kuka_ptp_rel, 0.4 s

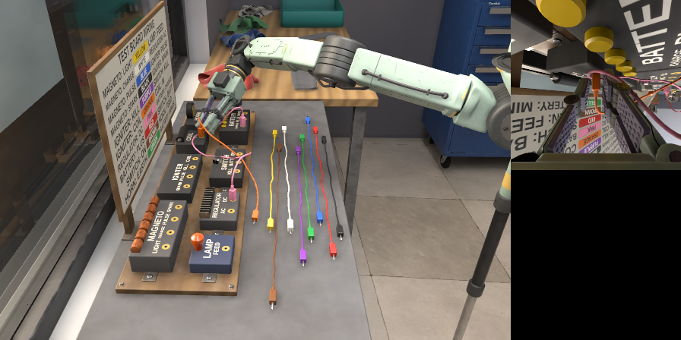R joints 14 104 120 51 110 104 63, 882 -217 74, 42 72 -55, -87 50 0, 18. Torso joints 605. Base. Camera 697 854 594, 5 -85 -52, -100 -4 -2

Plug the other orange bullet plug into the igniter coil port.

PTP_REL {A1 -3.93, A2 5.33, A3 -3.95, A4 6.88, A5 -3.77, A6 3.02, A7 -2.70}
